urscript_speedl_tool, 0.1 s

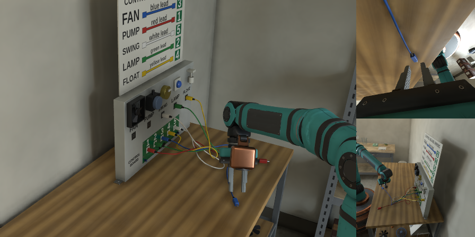R 211 726 1048, 0 86 -50, 100 -1 -2, 27. Base. Camera 778, 2 43 90, 100 -4 0

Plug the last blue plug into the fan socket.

speedl(in_tool([0.023, 0.002, 0.065, 0.00, 0.00, 0.00]), a=5)
rq_move(193)
set_base([0.000, 0.000, 0.00])
